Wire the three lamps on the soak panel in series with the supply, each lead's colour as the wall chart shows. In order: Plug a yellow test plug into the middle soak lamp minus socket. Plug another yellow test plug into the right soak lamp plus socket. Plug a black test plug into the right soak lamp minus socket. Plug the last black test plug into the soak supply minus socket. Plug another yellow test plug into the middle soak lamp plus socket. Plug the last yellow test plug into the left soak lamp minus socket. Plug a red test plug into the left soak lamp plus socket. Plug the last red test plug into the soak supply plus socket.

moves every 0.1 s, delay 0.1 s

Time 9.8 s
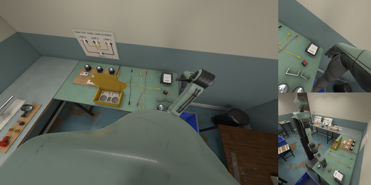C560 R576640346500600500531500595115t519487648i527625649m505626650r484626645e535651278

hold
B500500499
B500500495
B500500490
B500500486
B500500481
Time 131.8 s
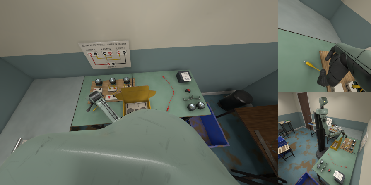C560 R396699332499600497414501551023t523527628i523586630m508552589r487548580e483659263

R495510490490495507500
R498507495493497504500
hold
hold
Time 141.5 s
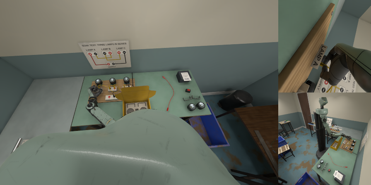C560 R397697378541527587409500542000t521542628i525566632m508554575r486551568e469654267

R497495492t500499500i500501500
R494489486499500501500t500498500
R493477484496500502500t500496500i499504499m500500501r500499501
R495466486492501504500t501492501i499509499m500499507r500498506
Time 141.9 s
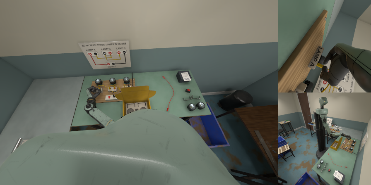C560 R394692373540530587409500542002t521539628i524568632m508554576r486551568e470656264

R506465491490501507500t501490502i499512499r500497508
R519470496488501510500t501489501i499511499m500500507r500498508
R529473500486504512500t500490500i499510500m500500507r500500505
R535474501485507513500t500495499i499506500m500500506r500500503
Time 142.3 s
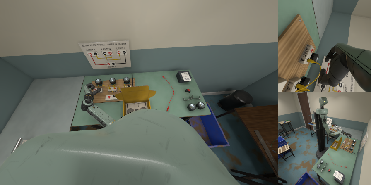C560 R401679370536550578411495545022t522526629i523583630m508553585r487548577e476658262

R541477501484510513500t500499499m500500504r500500502
R546480503484513513500t501502500
R549483505484515511500
R551485507485516508500t500501500
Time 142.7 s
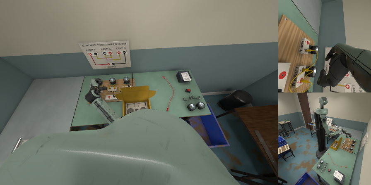C560 R420671369536574557421491561024t522526629i522586631m508553589r487548579e482659264

R551488508485517507500
R551491509485518508500
R552492510486518508500
R553493511487517509500
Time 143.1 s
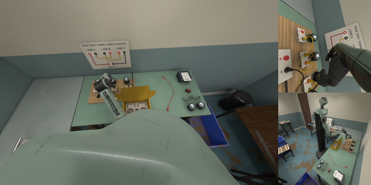C560 R443667372536588530440497580024t522526629i522586631m508553589r487548579e484658270

R554495512488516511500
R554495514490516512500
R554497514491516512500
R554498514493515512500
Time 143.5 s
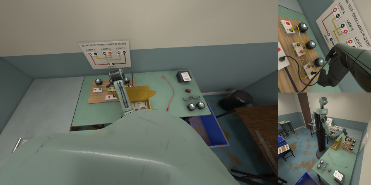C560 R466665376523597508460502592024t522526629i522586631m508553589r487548579e490656278

R553499514494514512500
R553501514495514512500
R553501515496514513500
R552500516497513514500
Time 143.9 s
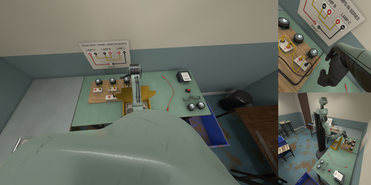C560 R489665382503600497480504598024t522526629i522586631m508553589r487548579e500654284

R552501517498513513500
R552503517499514512500
R551505516501514510500
R550507517502514508500
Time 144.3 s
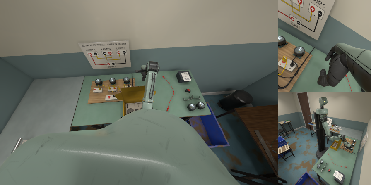C560 R511667390483598496500504600024t522526629i522586631m508553589r487548579e511652288

R548510517503515505500
R547512518503516503500
R546514518503517502500
R545516519502517500500
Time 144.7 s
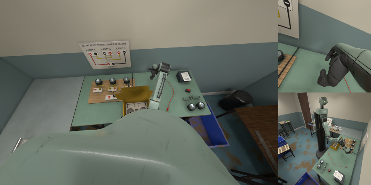C560 R532672398475597505524501597024t522526629i522586631m508553589r487548579e518650290

R544519519501516499500
R542521519500516498500
R540524519500516498500
R538526520500516497500
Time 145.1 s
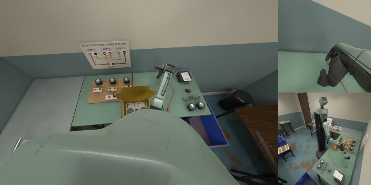C560 R551681407477597510547502588024t522526629i522586631m508553589r487548579e523646295

R536529519500515497500
R532530518501513498500
R526529516501512498500
R521527515501511498500
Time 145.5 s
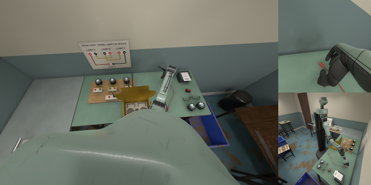C560 R566694415480597513564502577024t522526629i522586631m508553589r487548579e527640302

R515523512501508497500
R510518509501506498500
R504511505
R500503502501501498500
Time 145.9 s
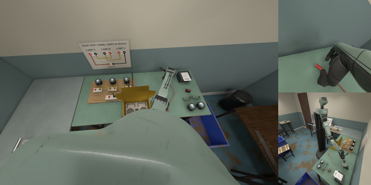C560 R572702419483597516571501571024t522526629i522586631m508553589r487548579e530635307

hold
hold
hold
hold
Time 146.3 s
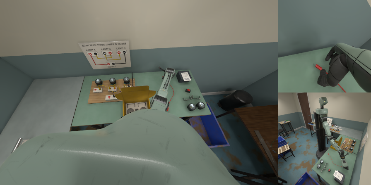C560 R572702419484597517571500570024t522526629i522586631m508553589r487548579e529636307

R498509503t500503500i500497500
R496517505t500505500i501495500
R496518504i501495500
R498516502t500503500i501495500
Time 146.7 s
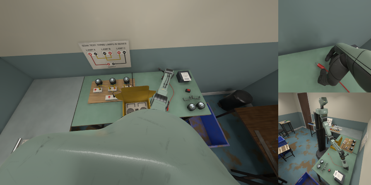C560 R571708421484597516571500571017t522530629i523581631m508553589r487548579e529633309

R500514500t500502500i500495500
R500511499t500502500i500495500
R500505500t500503500i501495500
Rt500503500i501495500
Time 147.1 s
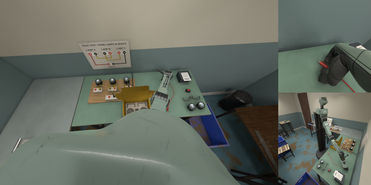C560 R570712421484597517571500571011t523533628i524575631m508553589r487548579e530631312

Rt500504500i501495500
Ri500495500
Rt499503501i500495500
R500503499t499503501i500495500
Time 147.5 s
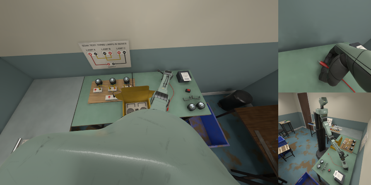C560 R570712421484597517571499570004t523537628i524569631m508553589r487548579e530631311

Rt500504500i501495500
Rt500499501i500499500
Rt500502499i501497498m500500499r500500499
Rm500500498r500500498
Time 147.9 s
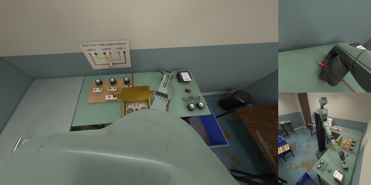C560 R570712421484597517571499570002t523538628i525566631m508553589r487548579e530631311

Rt500504499i501496498m500500497r500501497
hold
R500500499m500500498
R500497500i500497499r500500499
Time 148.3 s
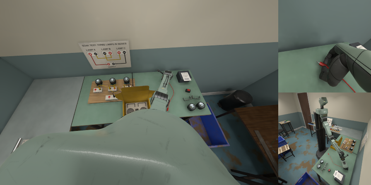C560 R570712421484597517571500570001t523539628i525565630m508553586r487549576e530632311

R500493500
R500490500
R500486500t500505499i500496498m500500499r500500499
R500485500i501495498m500500497r500500498
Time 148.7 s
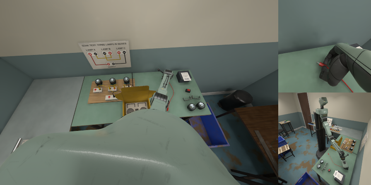C560 R570708421484597517571499570000t523540628i525565630m508553585r487549575e529633309

R500491500t500506498i501494497m500500496r500500497
R500496500i501493497m500500496r500500497
Rt501507497i502492496m500500496r500501497
Rt501508497m500500497r500501497
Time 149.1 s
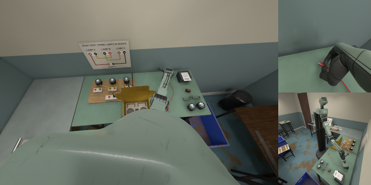C560 R570705421484597517571500570000t523541628i525564631m508553580r487550572e529634309

Rm500501497r500501497
R500496497499500499500
R500491493499500498500m500501498r500501498
R499486489499499497500
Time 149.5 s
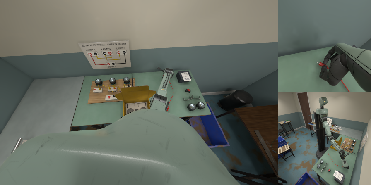C560 R570703419486598516571499570000t523541628i526564631m508554577r487551568e528636307

R498483485498499496500i501491495
R498480483497499495500t501510496i501490494
R498480481497499495500t501512495i501488493
R498477478497498494500t502513494i501488492
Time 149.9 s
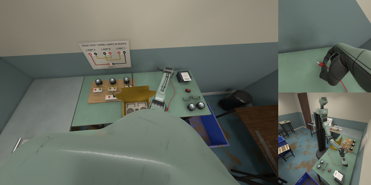C560 R570695412493599513570496572000t523541629i526564631m508554576r487551568e524643300

R497472474496498493500i502487492
R497467470496498492500t502513493i503486491m500500501r500500501
R496465467495499491500t502514493
R496463464495499490500t502515493
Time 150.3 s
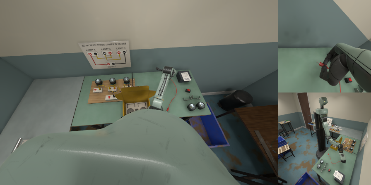C560 R569681398505600508567491573000t523541629i525564632m508554577r486551568e520649291

R497462463495499490500t502515492i503485490
R497462463496499491500
R497462463496499491500t502516492i503484489m500500499r500500499
R497462463496499491500
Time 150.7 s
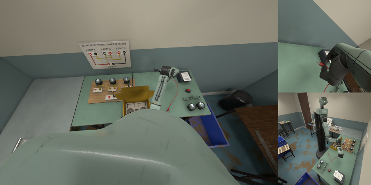C560 R569663382520598504564484575000t523541629i525564632m508554577r486551568e516654283

R496462464497499491500
R496462467497500492500
R497463470497500492500
R497464473497500492500
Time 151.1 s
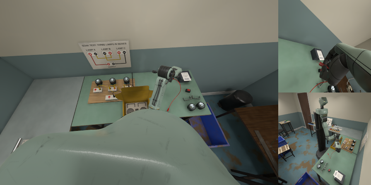C560 R568646366533594502561478576000t523541629i525564632m508554576r486551568e514656279

R497465476498500493500
R497464480498499493500
R497462483498499493500
R497462488499499493500
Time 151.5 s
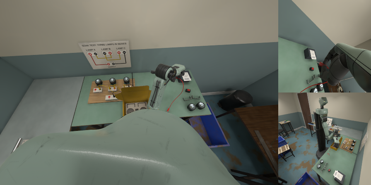C560 R566630357543590501557472577000t523541629i525564632m508554576r486551568e513655282

R497464493499498494500
R496463500499498494500
R495462505499498494500t502514493i503485490
R493462510499498494500t502513494i503487491r500501499
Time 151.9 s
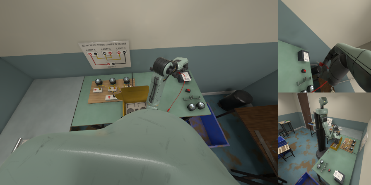C560 R565613356551586502552467579000t523541629i525564632m508554576r486551568e514650292

R492462515500497494500t502508496i502491494m500500499
R489463518500496495500t501507497i502492495
R487464519500496495500
R483464522501496495500
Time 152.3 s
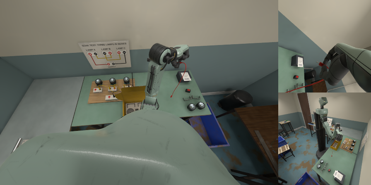C560 R561596363558581505544464582000t523541629i526564632m508554575r486552567e512640307

R479464524501495495500
R475466524501494495500
R471469524501494496500
R467472522501494497500
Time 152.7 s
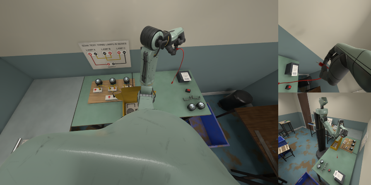C560 R550581374563577510535460585000t523541629i526564632m508554575r486552567e505630318

R464474520501493497500
R460478517501493497500
R456481515500493497500
R454484512500493497500
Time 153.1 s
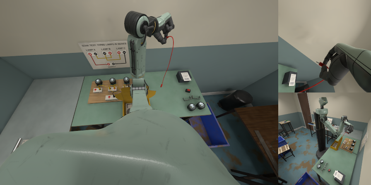C560 R532571383565574517524458588000t523541629i526564632m508554575r486552567e493622324

R451487508500493498500
R449490505500492498500
R449492502500492498500
R448494499499493498500
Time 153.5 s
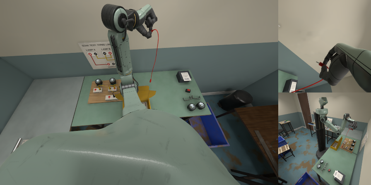C560 R510566386565572525513458590000t523541629i526564632m508554575r486552567e478619324

R448496497499493498500
R447498496499492498500
R447498494499492498500
R447499492498492498500
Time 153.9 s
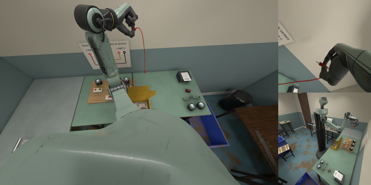C560 R486565384565570531501459591000t523541629i526564632m508554575r486552567e462617319

R448500491498493498500
R448501489499493498500
R448502488499492498500
R449502486498492498500
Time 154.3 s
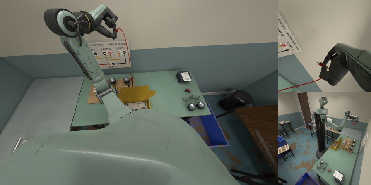C560 R462565380563568537489461591000t523541629i526564632m508554575r486552567e449617310

R450502484498492498500t501507497m500500501r500500501
R450503482499492498500
R451504481499493498500
R452504479499493498500
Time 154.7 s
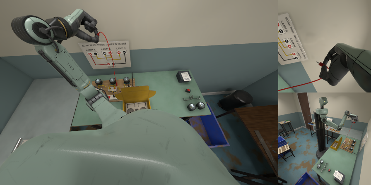C560 R440566372561567543477464590000t523541629i526564632m508554576r486552568e437616300

R453505477499492498500t501509496i501490493
R454506475499492497500t501508497i501491494
R456506473499492497500t502507497i502492495
R457507470498492497500
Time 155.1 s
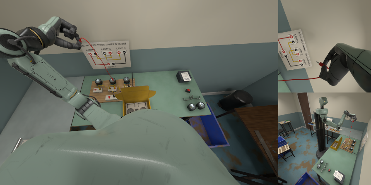C560 R419569361559564549464466587000t523541629i525564632m508554576r486552568e429617288

R459508468498493497500t501508496i502491494
R460509467499493497500t501507497i501492495
R462510465499492497500
R465512463499492497500
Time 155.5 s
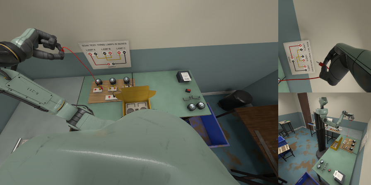C560 R400573346556562555453470583000t523541629i525564631m508554576r486552568e423618275

R466515462499493497500
R468517462499493497500
R470518461499493497500t501509496i502490494
R472521461500493496500t501511495i502489493
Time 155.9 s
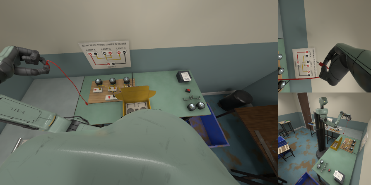C560 R386580329553560560443473577000t523541629i525564631m508554576r486552568e421622262

R474524461500494496500t501509496i502490494
R477527462500494496500t502511495i503489492
R479530464499494496500t502512494i503487491
R482534470499493495500t501511495i500488492
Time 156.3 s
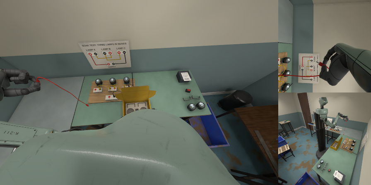C560 R375592313551557565434477571000t523541629i529564631m508554576r486552568e424627250

R486535477500494496500t501509496i498490493m500500499r500500499
R493523488500496498500t501510495i499488492
Rt502512494i499487491
Rt502514494i501486491
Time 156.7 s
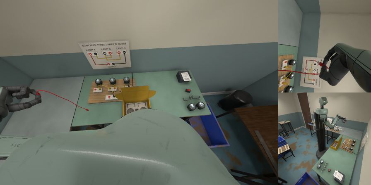C560 R371602306549554569428480567000t523541629i527564631m508554575r486552567e429632246

Rt502510495i500489493
Rt502507497i500492495
R500500499
hold
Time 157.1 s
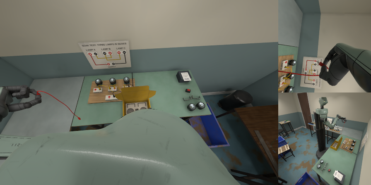C560 R371601306548555568428480567000t524541629i525564631m508554575r486552567e428632246

R499505500500499499500
R497519500500497497500
R496531501501496495500
R497535504501496495500
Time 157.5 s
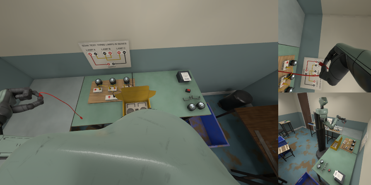C560 R369609307548552570425483564000t524541629i525564631m508554575r486552567e432636246

R499534509501495496500
R502534516501495496500
R505533525501496496500t501508497m500500501r500500501
R508531534501496496500
